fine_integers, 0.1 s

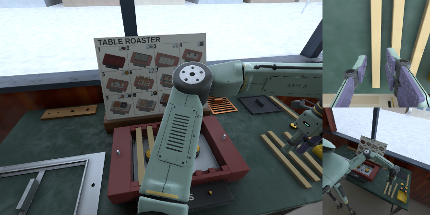R 432 -489 72, 0 0 -100, 0 -100 0, 32. Base. Camera 239 -14 478, 75 -13 -65, -17 -99 0
43250,-48903,7168,31403,12,-14,3240,0,0,0

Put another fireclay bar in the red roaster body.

43313,-48885,7179,31368,20,-16,3241,-7,-2,1
